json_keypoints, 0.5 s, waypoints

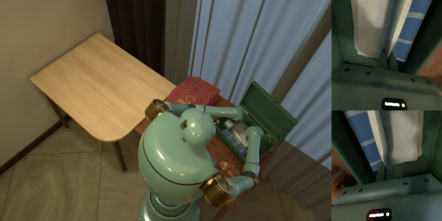R 526 -75 53, 6 0 -100, 100 -1 6, 4. L 532 82 51, 5 0 -100, -100 0 -5, 7. Base. Camera -325 -374 1615, 31 44 -84, 83 -55 2
{"right": {"points": [519.1, -74.9, 173.3, 513.7, -74.5, 52.8, 537.6, -74.6, 54.2]}, "left": {"points": [526.0, 83.0, 170.8, 518.5, 82.4, 50.3, 545.3, 82.5, 51.6]}, "base": [0.0, 0.0, 0.000]}

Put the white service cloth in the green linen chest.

{"right": {"points": [519.0, -74.1, 164.2, 512.9, -73.9, 43.9, 532.9, -74.1, 44.6]}, "left": {"points": [525.3, 83.3, 163.6, 516.3, 82.8, 43.3, 541.3, 82.9, 44.0]}, "base": [0.2, -0.1, 0.000]}
